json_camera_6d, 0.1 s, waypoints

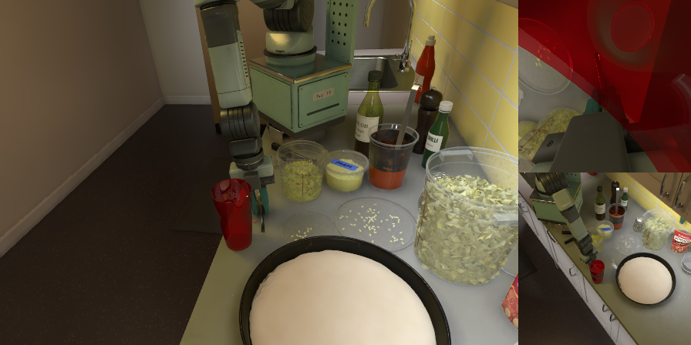R 4 84 797, 19 86 48, -98 17 9, 18. Camera 1443, -8 -82 -56
{"arm": {"position": [0.004, 0.084, 0.797], "rotation": [0.003, 0.487, -0.874, -0.981, 0.171, 0.092], "gripper": 0.018}}

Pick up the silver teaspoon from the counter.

{"arm": {"position": [0.004, 0.087, 0.800], "rotation": [0.003, 0.487, -0.874, -0.981, 0.171, 0.092], "gripper": 0.018}}
